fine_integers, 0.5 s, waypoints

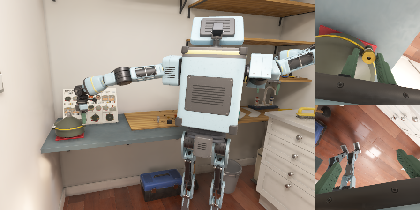R 326 -348 1117, 0 0 -100, 0 -100 0, 110. L -267 782 911, -1 0 -100, -64 -77 1, 33. Base. Camera -1239 -136 1359, 90 36 -25, 38 -93 3
32620,-34815,111711,31406,-7,-13,11000,-26661,78159,91136,29460,-10714,-81,3319,0,0,0

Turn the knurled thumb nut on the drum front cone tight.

32588,-34845,111741,31409,-6,-9,11000,-26721,78118,91169,31016,-4501,-40,3319,-16,3,4
